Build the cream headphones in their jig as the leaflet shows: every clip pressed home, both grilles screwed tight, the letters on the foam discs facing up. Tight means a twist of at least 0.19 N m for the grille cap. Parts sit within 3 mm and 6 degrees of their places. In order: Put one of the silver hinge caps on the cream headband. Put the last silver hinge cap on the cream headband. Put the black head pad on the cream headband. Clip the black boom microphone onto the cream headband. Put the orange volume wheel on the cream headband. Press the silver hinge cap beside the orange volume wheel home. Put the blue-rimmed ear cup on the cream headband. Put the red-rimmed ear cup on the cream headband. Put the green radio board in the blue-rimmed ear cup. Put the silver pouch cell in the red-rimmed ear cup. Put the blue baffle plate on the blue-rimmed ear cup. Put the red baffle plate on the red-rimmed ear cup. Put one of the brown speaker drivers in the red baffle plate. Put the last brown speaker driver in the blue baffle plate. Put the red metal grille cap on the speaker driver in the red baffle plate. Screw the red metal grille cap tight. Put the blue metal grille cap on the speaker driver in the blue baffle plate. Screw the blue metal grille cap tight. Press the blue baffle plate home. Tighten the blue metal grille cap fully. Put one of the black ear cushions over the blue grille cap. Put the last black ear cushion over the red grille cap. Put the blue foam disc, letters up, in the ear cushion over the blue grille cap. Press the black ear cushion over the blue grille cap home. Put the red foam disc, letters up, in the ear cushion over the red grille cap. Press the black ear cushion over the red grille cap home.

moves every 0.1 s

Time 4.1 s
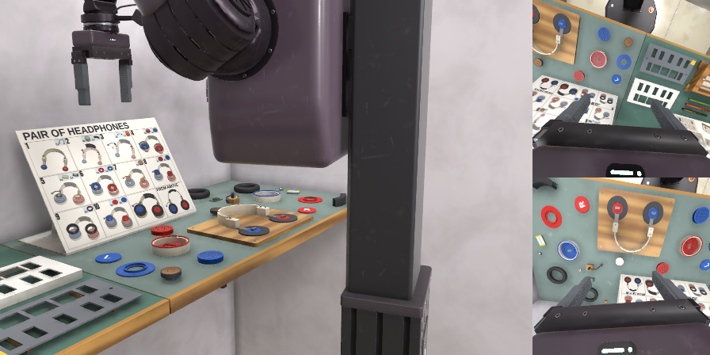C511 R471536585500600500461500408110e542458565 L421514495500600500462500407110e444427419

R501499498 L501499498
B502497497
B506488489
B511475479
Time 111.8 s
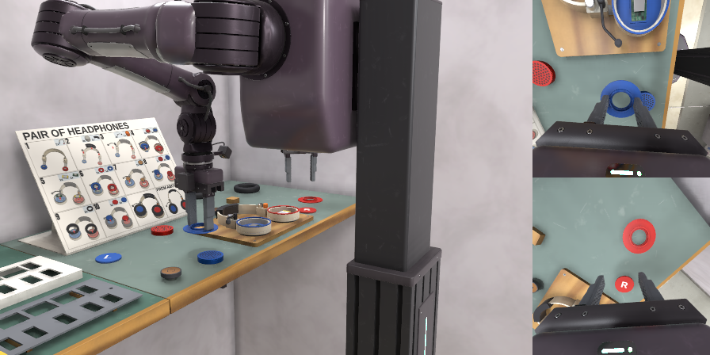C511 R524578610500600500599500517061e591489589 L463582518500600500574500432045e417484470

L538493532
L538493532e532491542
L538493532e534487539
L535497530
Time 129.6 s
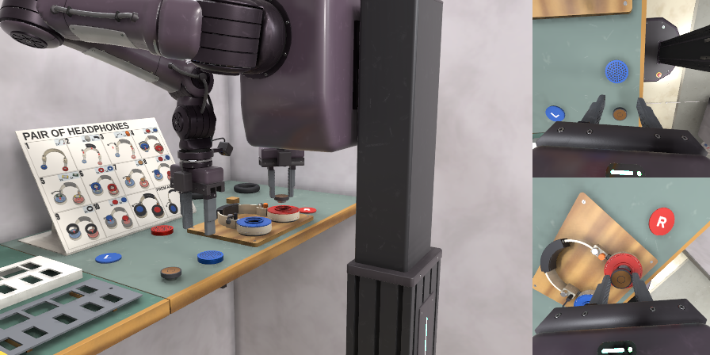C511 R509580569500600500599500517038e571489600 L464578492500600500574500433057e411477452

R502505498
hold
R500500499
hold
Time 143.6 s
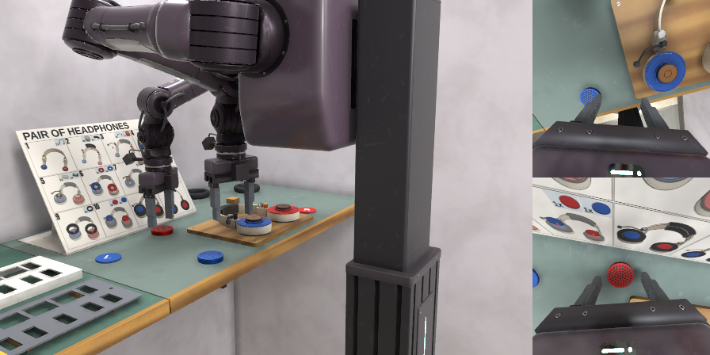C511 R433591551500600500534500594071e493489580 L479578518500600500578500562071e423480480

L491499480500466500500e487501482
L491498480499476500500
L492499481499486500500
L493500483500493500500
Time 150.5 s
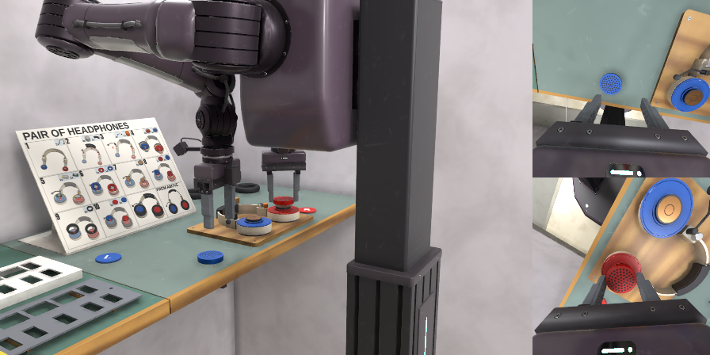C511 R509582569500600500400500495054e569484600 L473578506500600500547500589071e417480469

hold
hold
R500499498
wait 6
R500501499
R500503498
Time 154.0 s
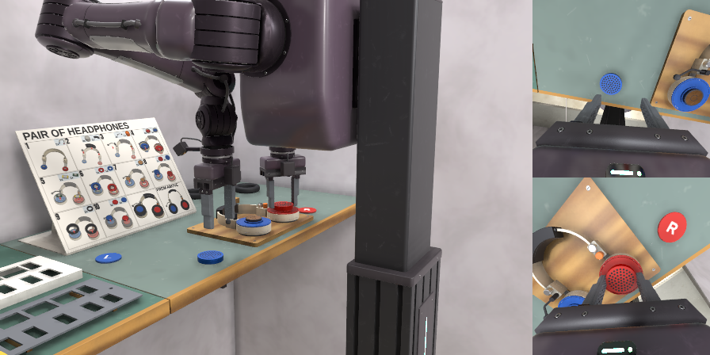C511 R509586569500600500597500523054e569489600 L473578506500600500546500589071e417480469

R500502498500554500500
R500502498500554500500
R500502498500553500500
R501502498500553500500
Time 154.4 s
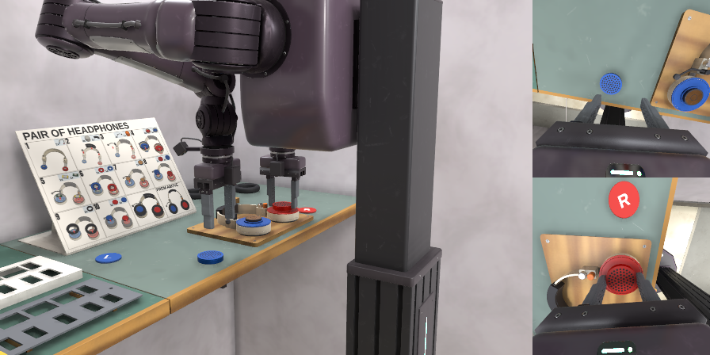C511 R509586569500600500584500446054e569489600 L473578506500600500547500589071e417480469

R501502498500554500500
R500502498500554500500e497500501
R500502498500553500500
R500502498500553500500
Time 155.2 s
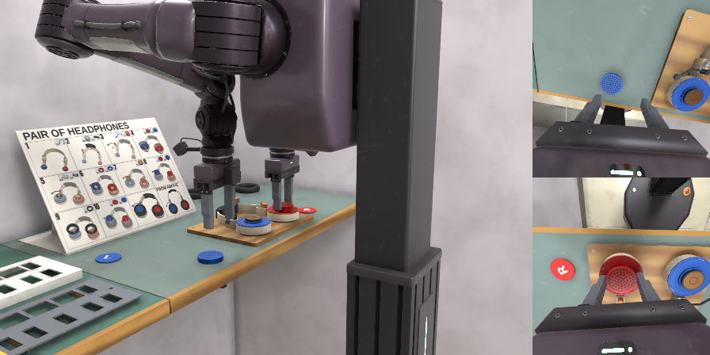C511 R509586569500600500452500412054e569490600 L473578506500600500546500589071e417481469

R501501499500534500500
R501501499500519500500
R501501499500507500500
hold
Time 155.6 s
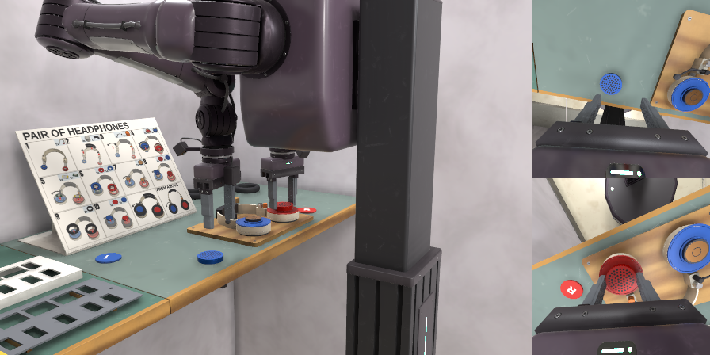C511 R509586569500600500420500439054e570490600 L473578506500600500546500589071e417481469

hold
R500499499500500500500
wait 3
R500499498500500500514
R500499498500500500510
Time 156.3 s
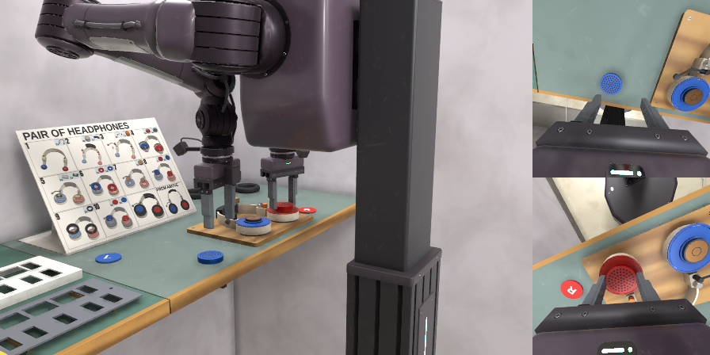C511 R509586569500600500420500439054e569490600 L473578506500600500547500589071e417480469

hold
hold
hold
R501500499
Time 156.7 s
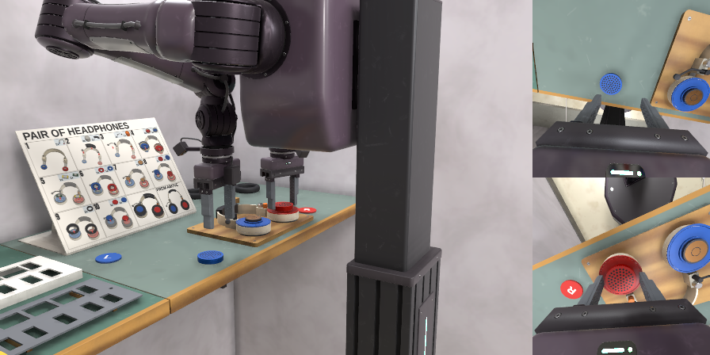C511 R509586569500600500420500439064e569490600 L473578506500600500547500589071e417480469

R501500499500496500500
R501501499501485500500
R501501499501471500500
R500500498500460500500
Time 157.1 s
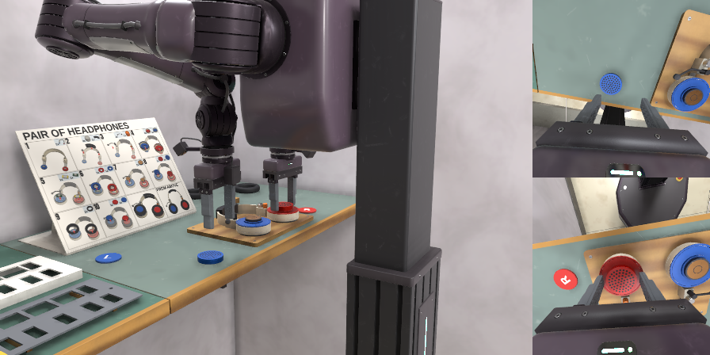C511 R509587569500600500443500418064e569490600 L473578506500600500546500589071e417480469

R500499499500454500500
R500499499500451500500
R500500499500451500500e498497502
R500500499500451500500
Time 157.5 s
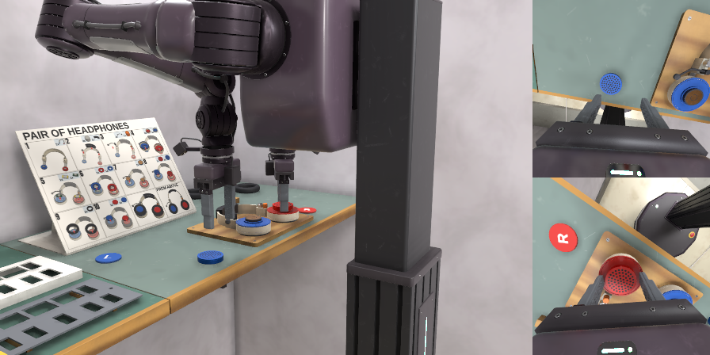C511 R509587569500600500504500400064e569490600 L473578506500600500547500589071e417481469

R500499499501451500500
R501499499501451500500
R501499498500450500500
R501499498500450500500e498496501
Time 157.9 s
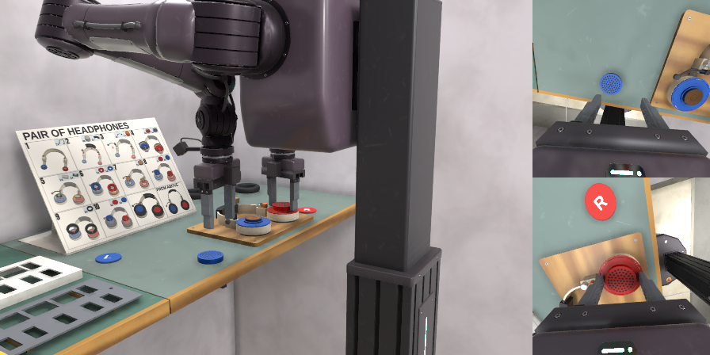C511 R509587569500600500571500430064e569490600 L473578506500600500547500589071e417481469

R500499499501451500500
R500499499501451500500
R500500499500451500500
R500500499500451500500
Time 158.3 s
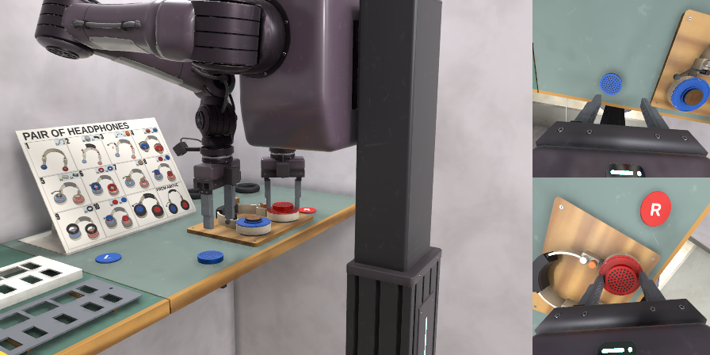C511 R509587569500600500600500506064e569489600 L473578506500600500546500589071e417480469

R501499499500451500500
R501499499500451500500
R500499498500454500500e497498501
R500499498500462500500
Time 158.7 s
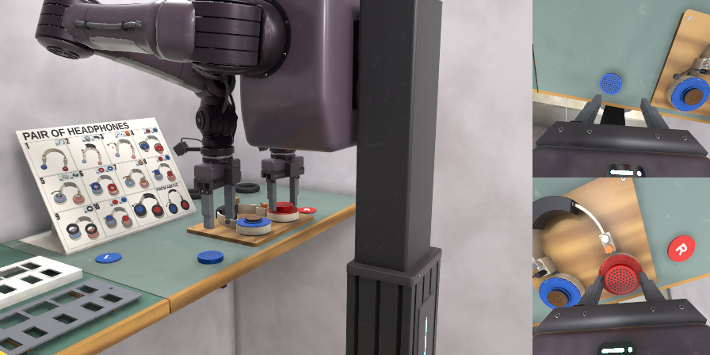C511 R509587569500600500572500570064e569489600 L473578506500600500547500589071e417481469

R500499499500473500500
R500499499500486500500
hold
hold
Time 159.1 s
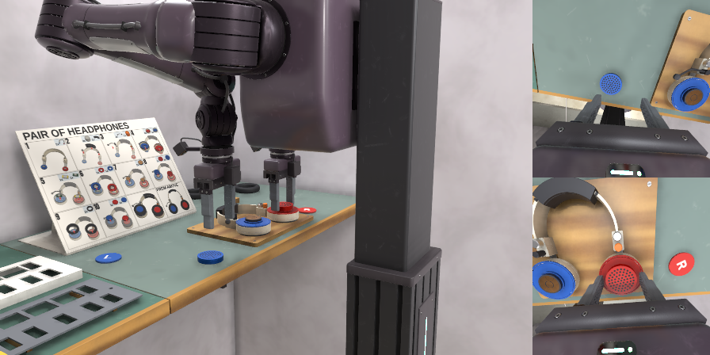C511 R509587569500600500557500582064e569489600 L473578506500600500546500589071e417481469

R501500499501501500460
R501500499501501500460
R500499498500500500460
hold
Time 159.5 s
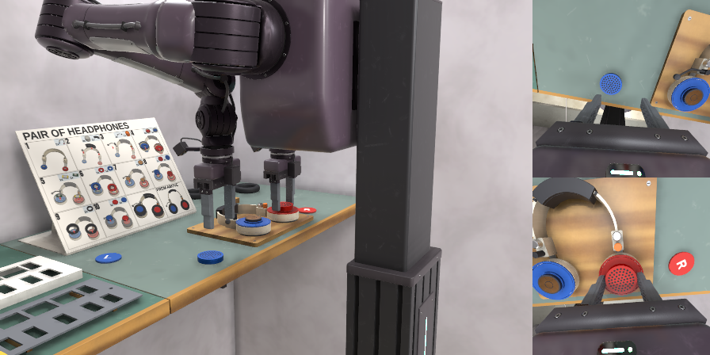C511 R509587569500600500558500582054e568489600 L473578506500600500547500589071e417481469

R500499499500500500460
R500499499500500500490
R500499499500505500490
R500499499500516500490
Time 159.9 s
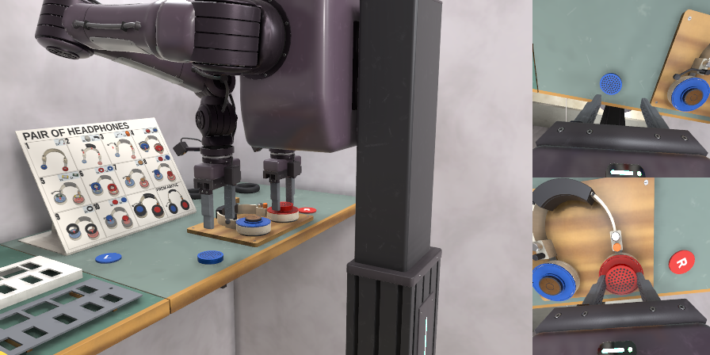C511 R509587569500600500563500578054e568489600 L473578506500600500547500589071e417481469

R500499499500529500500
R500499499500540500500e498499500
R501499499501547500500
R501499499501549500500
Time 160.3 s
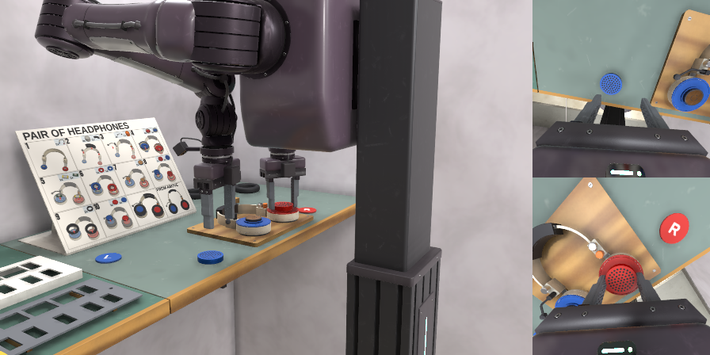C511 R509587569500600500596500526054e568489600 L473578506500600500546500589071e417480469

R500499499500550500500
R500499499500550500500
R501499499500549500500e498498500
R501499499500549500500
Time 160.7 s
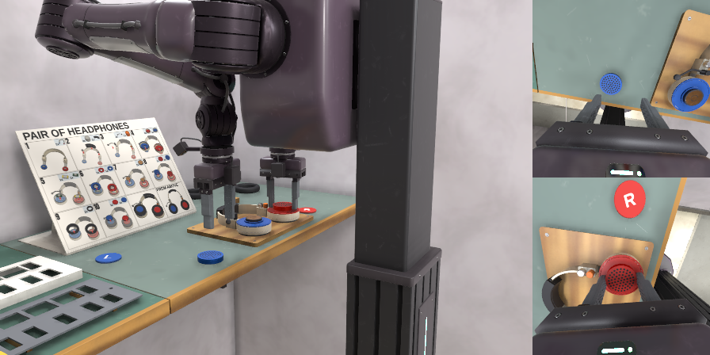C511 R509587569500600500588500453054e569489600 L473578506500600500546500589071e417480469

R500499499501550500500
R500499499501550500500
R500499499500549500500
R500499499500549500500
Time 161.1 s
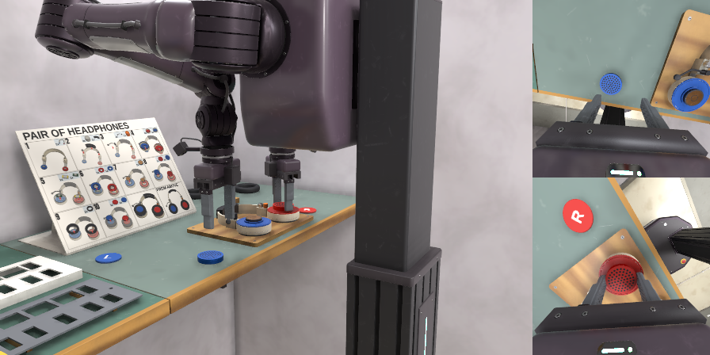C511 R509587569500600500541500409054e569490600 L473578506500600500546500589071e417480469

R501499498500550500500e498499500
R501499498500550500500
R500499499500549500500
R500499499500549500500
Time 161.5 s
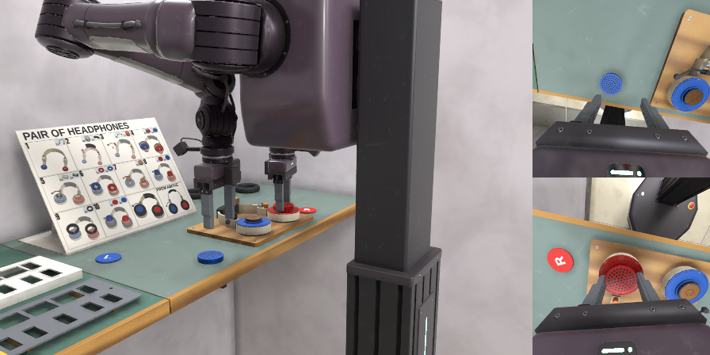C511 R509587569500600500468500405054e569490600 L473578506500600500547500589071e417480469

R500499499500547500500
R500499499500539500500
R500499498500528500500
R500498498501514500500
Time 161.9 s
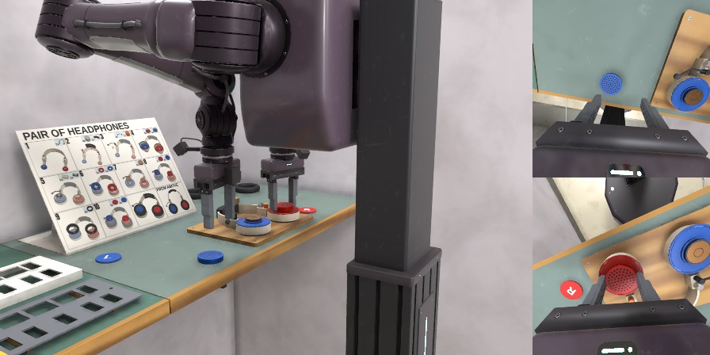C511 R509587569500600500421500439054e570491600 L473578506500600500547500589071e417480469

hold
R500499499
hold
R500499499500500500514
R500499498500500500510
hold
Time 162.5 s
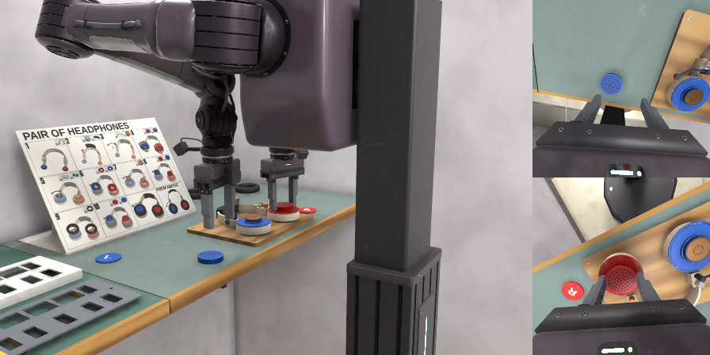C511 R509587569500600500419500442054e569491600 L473578506500600500546500589071e417480469

hold
R501499499
hold
R501499499500495500500e499497501
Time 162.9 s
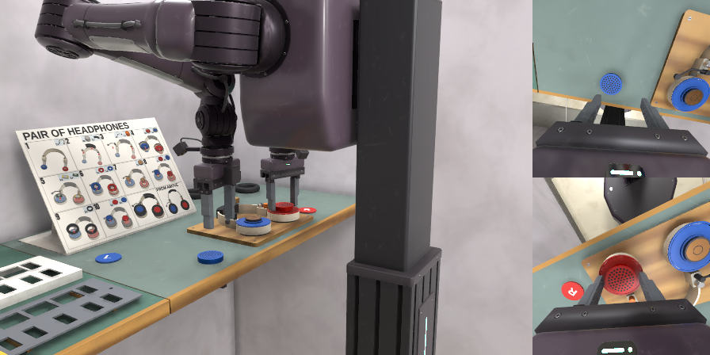C511 R509587569500600500419500442064e569491600 L473578506500600500546500589071e417480469

R500499499500484500500e498496502
R499499499500471500500
R500500498500459500500
R501499499500452500500
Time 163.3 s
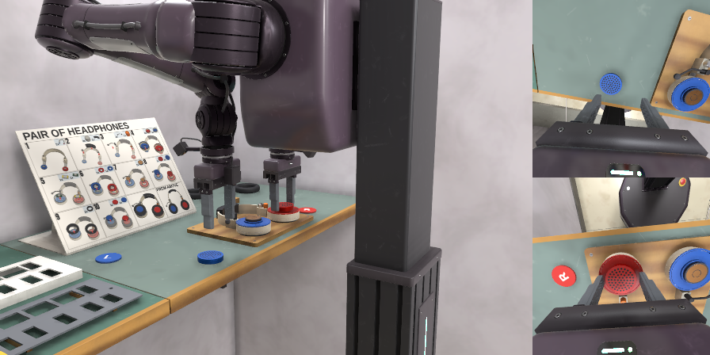C511 R509587569500600500449500414064e569490600 L473578506500600500547500589071e417481469

R501499499500450500500
R501499498500450500500
R500500499501450500500e496498501
R500500499501450500500
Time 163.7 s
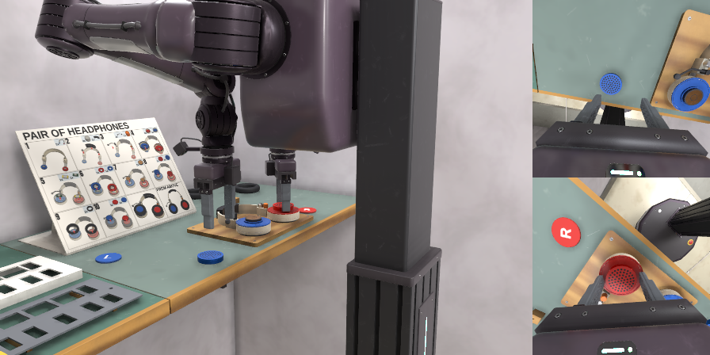C511 R509587569500600500514500401064e569490600 L473578506500600500547500589071e417481469

R500499499500450500500
R501499499500450500500
R501499499500450500500e498496501
R500499498500449500500
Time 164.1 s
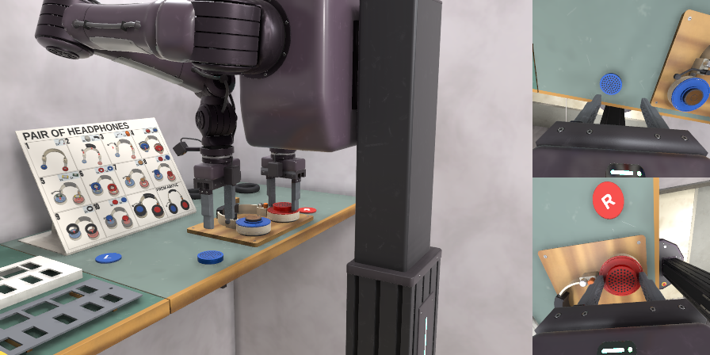C511 R509587569500600500578500438064e569489600 L473578506500600500546500589071e417480469

R499499499500450500500
R500499499500450500500
R501499499501450500500
R501499498501450500500
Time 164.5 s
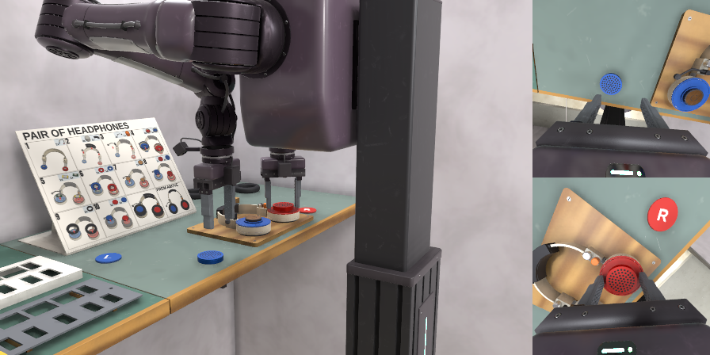C511 R509587569500600500598500519064e569489600 L473578506500600500547500589071e417480469

R500499498500450500500
R500499499500449500500e498498500
R500500499500450500500
R500500499500453500500
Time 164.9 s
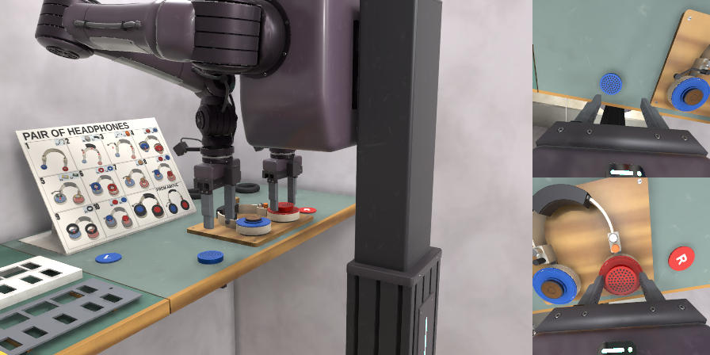C511 R509587569500600500558500582064e568489600 L473578506500600500547500589071e417481469

R500499499500461500500
R501499499500472500500e499497501
R501499498500486500500
hold
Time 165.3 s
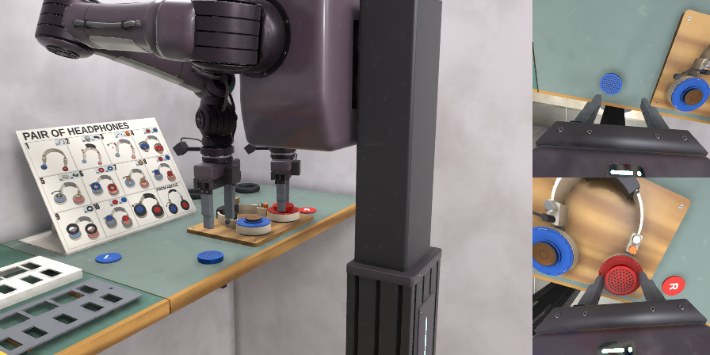C511 R509587569500600500518500598064e568488600 L473578506500600500546500589071e417480469

hold
R500499499500500500460
R500499499500500500460
R500499499500500500460
hold
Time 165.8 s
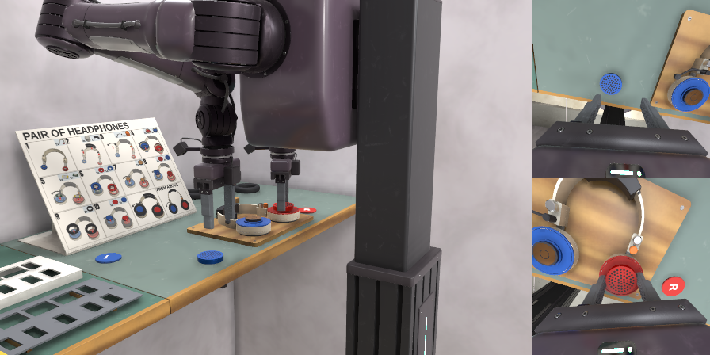C511 R509587569500600500518500598054e568488600 L473578506500600500546500589071e417480469

R500500499500500500460
R501500499500501500490
R501500499501505500490
R500500499501517500490
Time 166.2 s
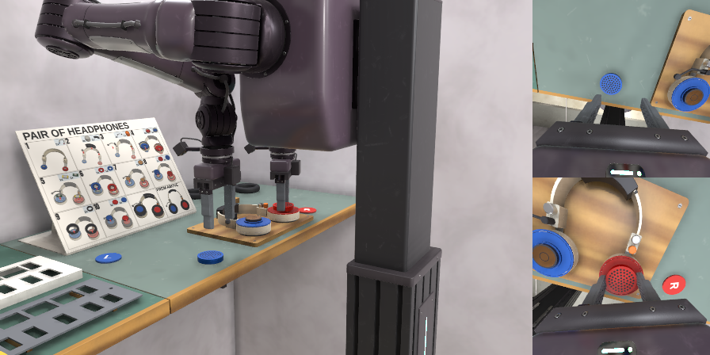C511 R509587569500600500524500597054e568488600 L473578506500600500546500589071e417480469

R500500499500530500500
R500500499500542500500
R500499499500549500500
R500499499501550500500e498499501
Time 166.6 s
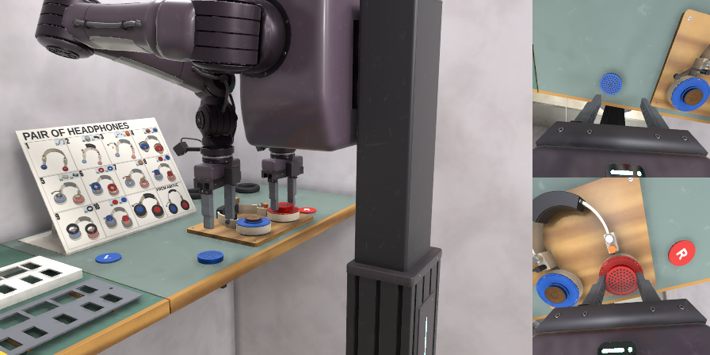C511 R509587569500600500572500570054e569489600 L473578506500600500547500589071e417480469

R500499499501551500500
R500500498500551500500
R501500498500551500500
R500499498500551500500
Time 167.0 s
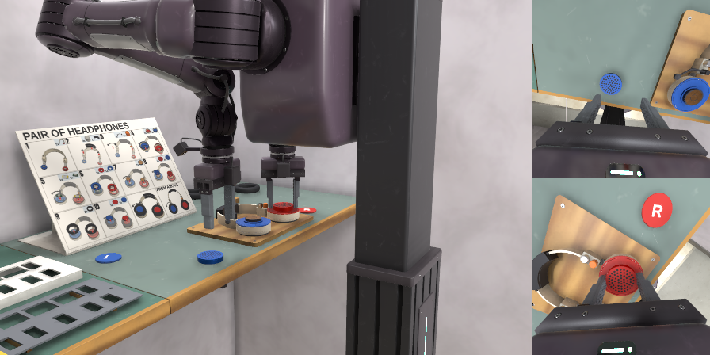C511 R509587569500600500600500500054e569489600 L473578506500600500546500589071e417480469

R500499498500551500500e498499502
R500499498500551500500
R500499498500551500500
R500499498500551500500
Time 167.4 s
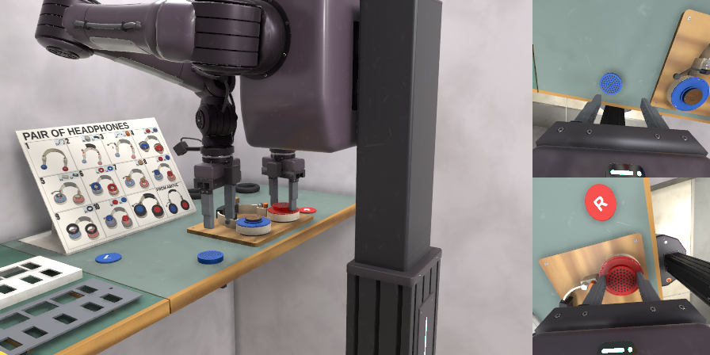C511 R509587569500600500564500423054e569490600 L473578506500600500547500589071e416481469

R500499499500552500500
R500499499500552500500e498499500
R500499499500548500500
R500499499500540500500
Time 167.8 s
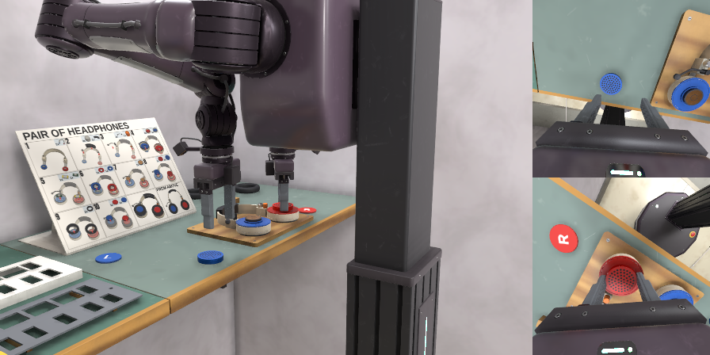C511 R509587569500600500496500400054e569490600 L473578506500600500546500589071e417480469

R500499498500531500500
R500499499500524500500
R500499499500520500500
R499499499500519500500
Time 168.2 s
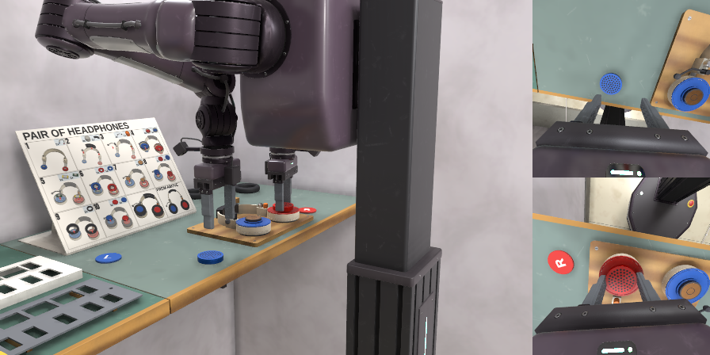C511 R509587569500600500462500408054e569490600 L473578506500600500547500589071e417480469

R499499499500517500500
hold
hold
R499499500501502501514
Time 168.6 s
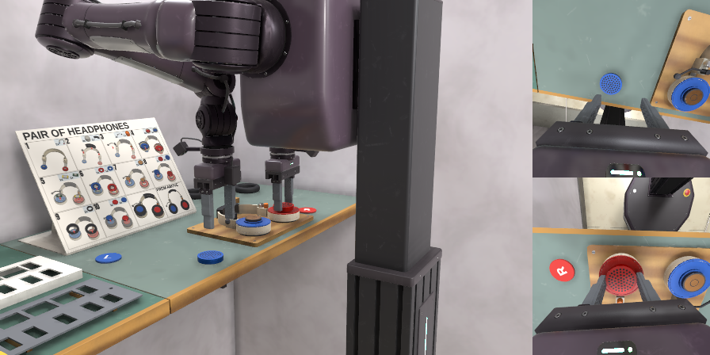C511 R509587569500600500452500412054e569491600 L473578506500600500547500589071e417480469

R499499500501502501510
hold
R499499499500501500500
R500499499
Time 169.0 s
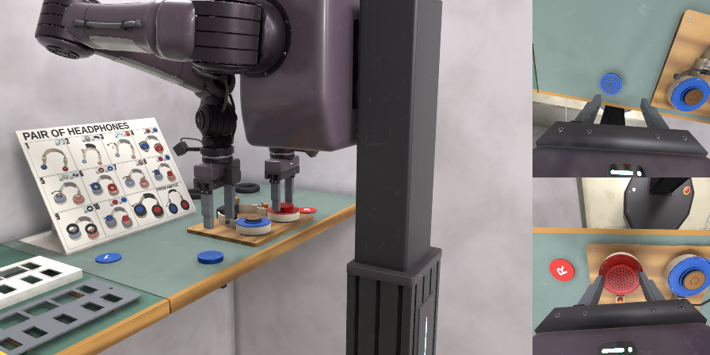C511 R509587569500600500451500413064e569491600 L473578506500600500546500589071e417480469

hold
hold
hold
hold
hold
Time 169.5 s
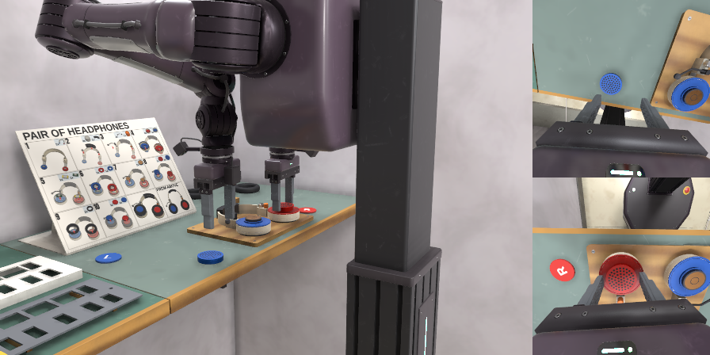C511 R509587569500600500451500413064e569491600 L473578506500600500547500589071e417480469

R499490500 L497502496500497500500
R496481503 L493504493500493500500
R486477514 L492505492500488500500
R476478525500499500540e487490505 L493506492500485500500
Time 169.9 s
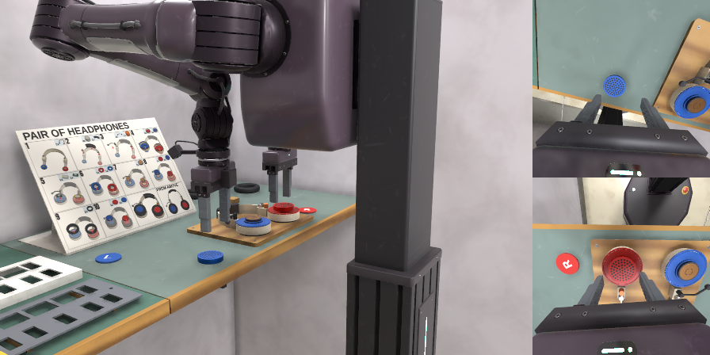C511 R507582570500600500451500413064e569489600 L471579505500600500540500592071e415482466

R468485534500498500500e479490505 L494509494500486500500
R465494538500498500500 L494510495500490500500
R464498539501497500500 L495513495500495500500
R464499538501495500500 L497515496
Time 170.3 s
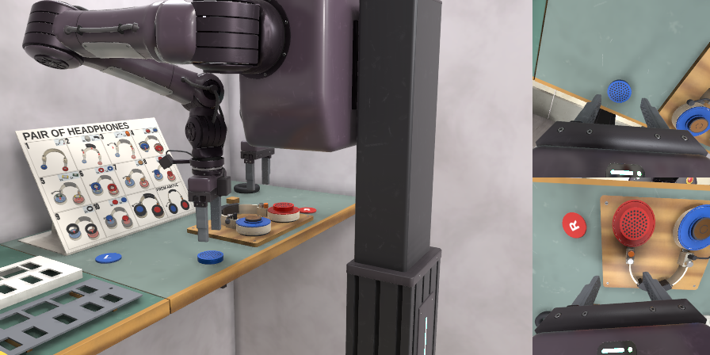C511 R493577586500600500453500412076e559486602 L468583503500600500523500597071e414485463

R465500537500494500500 L499515496
R464500537500495501500e463492501 L500513497
R464500538501495501500e462488500 L500509498
R464498539501495501500e458492497 L500505499
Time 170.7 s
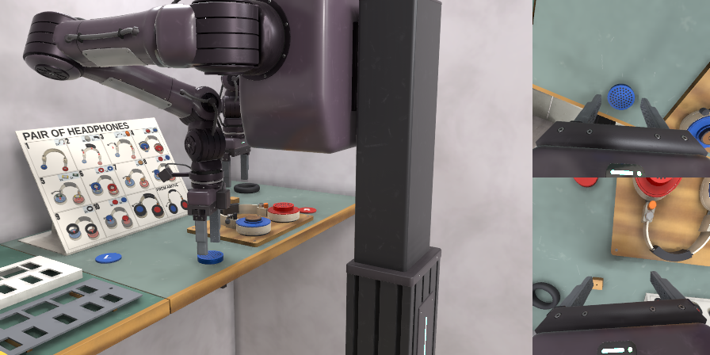C511 R475577606500600499462499408104e544483603 L467590502500600500522500598071e414489463

R467499536501496500500
R470500533501498500500
R477500524
R484499516501499501500
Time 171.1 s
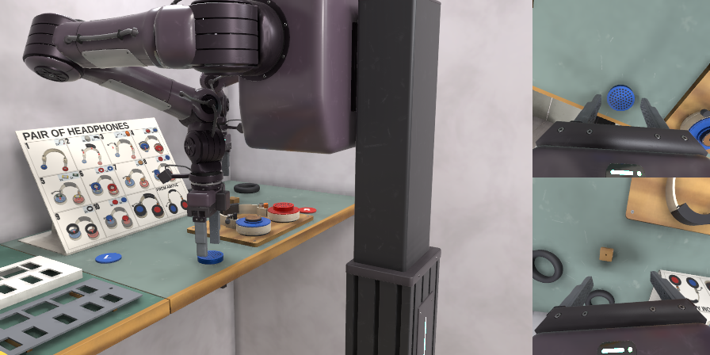C511 R461578620500600499465499406104e529483601 L467591502500600500522500597071e414490463

R491500509
R495500505501500500500
hold
R500499500
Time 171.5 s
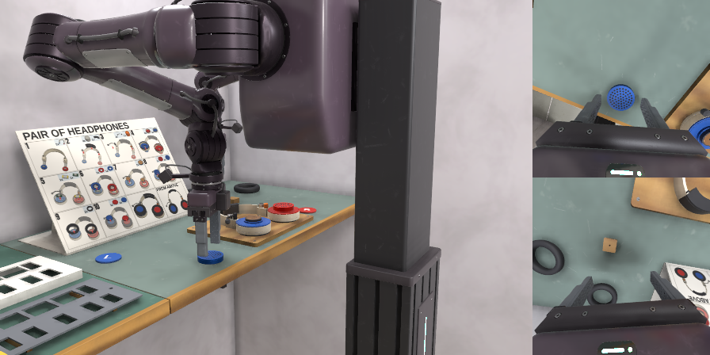C511 R458578623500600500466500406104e525484600 L467591502500600500522500597071e414490463

L500500499
hold
hold
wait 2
L500499498
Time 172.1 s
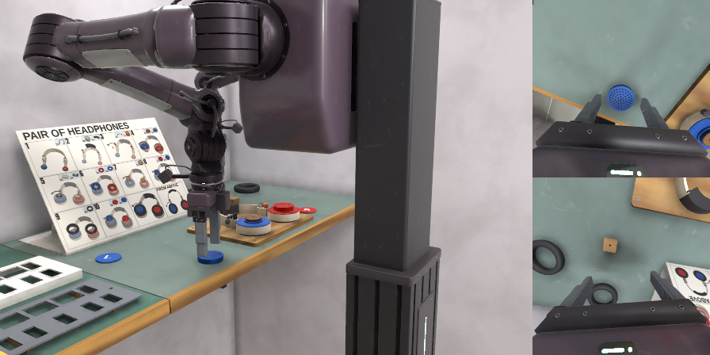C511 R458578624500600500466500406104e525484600 L467591502500600500522500597071e414490463

hold
hold
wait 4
L502506498
L503511498
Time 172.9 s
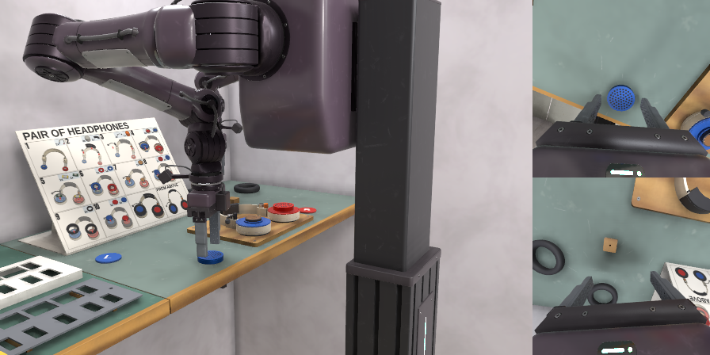C511 R459578624500600500466500406104e525484600 L468592502500600500522500597071e414490463

R500499498 L502511498
L500509499
hold
hold
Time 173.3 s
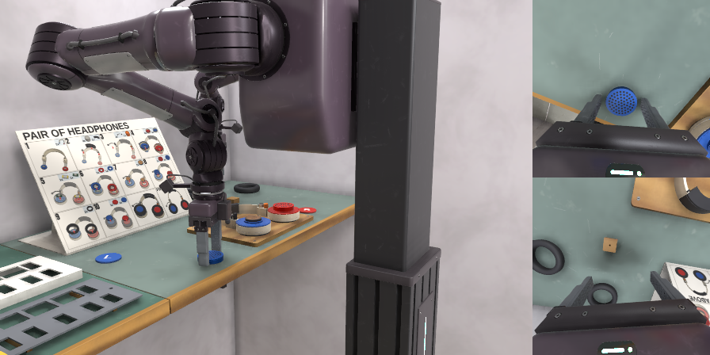C511 R458578623500600500466500406104e525484600 L468596501500600500522500597071e414493464

hold
L500500499500500500460
L500500499500500500460
L501500499500500500460
L501499499500500500460
